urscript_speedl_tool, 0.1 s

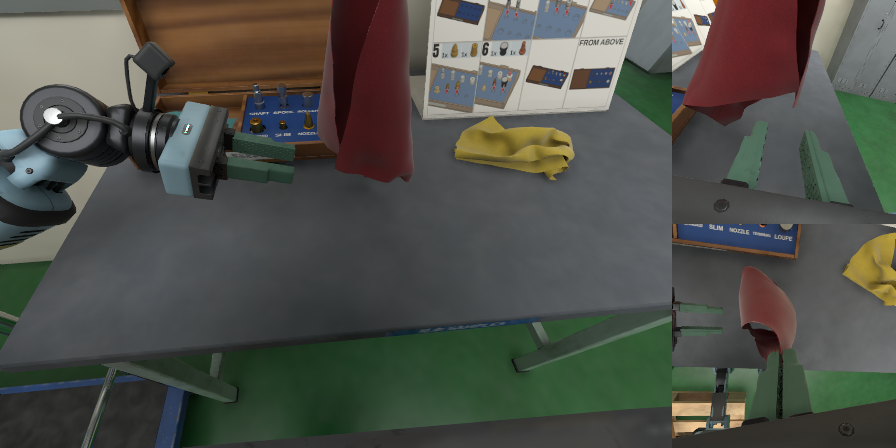R 39 4 304, 12 99 6, 90 -13 41, 2. L -64 233 270, 96 26 6, 6 0 -100, 31. Base. Head -4 53. Camera 354, 0 80 60, 100 0 0

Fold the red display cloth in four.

speedl(in_tool([0.000, 0.000, 0.000, 0.00, 0.00, 0.00]), a=5) # right
rq_move(255) # right
speedl(in_tool([0.003, 0.001, 0.010, 0.00, 0.00, 0.00]), a=5) # left
rq_move(184) # left
set_base([0.000, 0.000, 0.00])
set_head([0.00, 0.00])
